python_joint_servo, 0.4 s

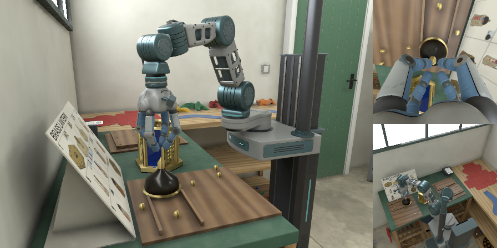R joints -30 -2 24 85 0 72 67, 559 306 163, -1 0 -100, 82 -57 0, 23, tips 0 -21 157, 21 0 158, 0 21 158, -21 0 158. Torso joints 585. Base. Camera 693 1013 394, -28 -93 -24, -96 30 -1
arm.servo_j([-0.523, -0.036, 0.415, 1.481, -0.003, 1.255, 1.173])
arm.gripper.move(0.023)
arm.move_thumb(0.000, -0.021, 0.157)
arm.move_index(0.021, 0.000, 0.158)
arm.move_middle(0.000, 0.021, 0.158)
arm.move_ring(-0.021, 0.000, 0.158)
torso.move(0.585)
base.move(0.000, 0.000, 0.000)

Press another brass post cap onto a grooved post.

arm.servo_j([-0.640, -0.040, 0.628, 1.318, -0.007, 1.199, 1.429])
arm.move_middle(0.000, 0.021, 0.157)
arm.move_ring(-0.021, 0.000, 0.157)
